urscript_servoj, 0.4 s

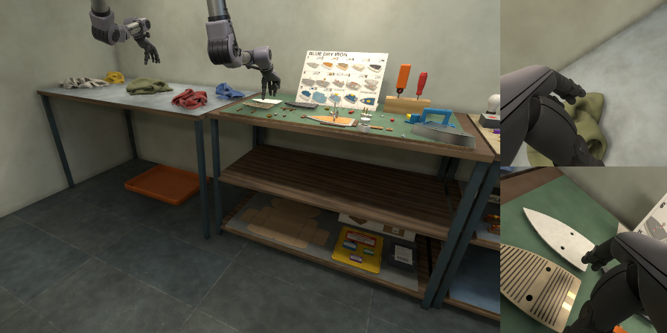R joints -4 6 91 -2 -51 14, 461 -329 859, 0 0 -100, 98 -18 0, 96, tips 15 -12 123, 26 105 124, 5 106 126, -11 40 66, -27 37 60. L joints 21 21 80 22 -65 -4, 592 425 985, 0 0 -100, -100 0 0, 96, tips 15 12 123, 26 -105 124, 5 -106 125, -16 -106 122, -40 -102 103. Torso joints 611. Base. Camera -929 -660 1141, 86 26 -43, 29 -96 1
servoj([-0.0634, 0.1079, 1.5851, -0.0353, -0.8907, 0.2377]) # right
rq_move(0) # right
set_thumb([0.015, -0.012, 0.123]) # right
set_index([0.026, 0.105, 0.124]) # right
set_middle([0.005, 0.106, 0.126]) # right
set_ring([-0.011, 0.040, 0.066]) # right
set_little([-0.027, 0.037, 0.060]) # right
servoj([0.3702, 0.3695, 1.3997, 0.3920, -1.1358, -0.0674]) # left
rq_move(0) # left
set_thumb([0.015, 0.012, 0.123]) # left
set_index([0.026, -0.105, 0.124]) # left
set_middle([0.005, -0.106, 0.125]) # left
set_ring([-0.016, -0.106, 0.122]) # left
set_little([-0.040, -0.102, 0.103]) # left
set_torso([0.611])
set_base([0.000, 0.000, 0.0000])

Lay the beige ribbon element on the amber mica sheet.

servoj([-0.0086, -0.0206, 1.5297, -0.1620, -0.8894, 0.2357]) # right
set_index([0.026, 0.106, 0.124]) # right
set_middle([0.005, 0.106, 0.125]) # right
set_ring([-0.011, 0.041, 0.065]) # right
servoj([0.3700, 0.3696, 1.3999, 0.3931, -1.1362, -0.0672]) # left
set_base([0.000, 0.000, -0.0001])
